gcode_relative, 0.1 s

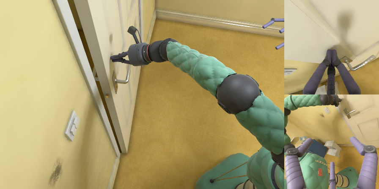R 484 -156 1205, 9 98 -19, 98 -12 -15, 102. L 753 419 1186, 63 62 -47, 62 -77 -18, 2. Camera 167 646 2089, 39 -23 -89, -54 -84 -2

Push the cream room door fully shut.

T2 G91 G1 X5.7 Y6.3 Z0.2 A0.4 B0.0 C0.5 S0.0
